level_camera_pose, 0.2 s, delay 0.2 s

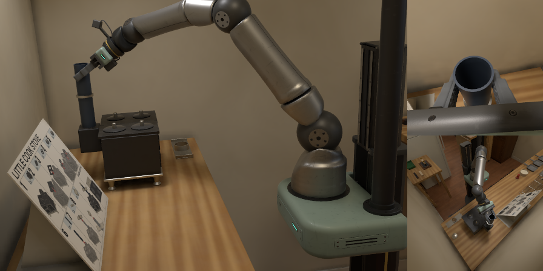R -398 262 1529, -82 57 -1, -2 0 100, 45. Base. Camera 606, -2 30 95, 100 5 0
R401565632418557499498500600045 B500500500

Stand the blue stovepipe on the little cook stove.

R401566632418557499498500600034
